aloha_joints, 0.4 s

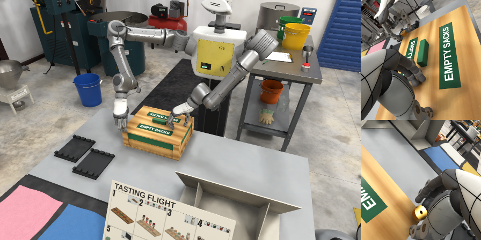R joints 87 77 -112 111 51 -27 62, 668 -333 130, -1 0 -100, 95 31 -1, 43, tips 14 21 134, 26 81 136, 7 81 135, -11 44 71. L joints 113 31 -133 104 -22 -5 142, 548 -74 128, 1 -1 -100, -44 90 -1, 50, tips 13 -18 134, 25 -84 135, 7 -84 135, -11 -84 131. Torso joints 715. Base. Camera 1509 256 918, -76 -25 -60, -33 94 2
[1.977, 0.539, -2.329, 1.819, -0.392, -0.093, 2.487, 0.48, 0.013, -0.018, 0.134, 0.025, -0.084, 0.135, 0.007, -0.084, 0.135, -0.011, -0.084, 0.131, 1.525, 1.342, -1.961, 1.940, 0.886, -0.480, 1.085, 0.42, 0.014, 0.021, 0.134, 0.026, 0.081, 0.136, 0.007, 0.081, 0.135, -0.011, 0.044, 0.071, 0.715, 0.000, 0.000, 0.000]

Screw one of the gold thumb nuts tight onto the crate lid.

[1.967, 0.540, -2.326, 1.820, -0.397, -0.103, 2.484, 0.49, 0.013, -0.018, 0.134, 0.025, -0.084, 0.135, 0.007, -0.083, 0.135, -0.011, -0.084, 0.131, 1.733, 1.271, -2.171, 1.838, 1.688, -0.239, 0.134, 0.42, 0.014, 0.021, 0.134, 0.026, 0.080, 0.136, 0.007, 0.082, 0.135, -0.011, 0.044, 0.071, 0.715, 0.000, 0.000, 0.000]
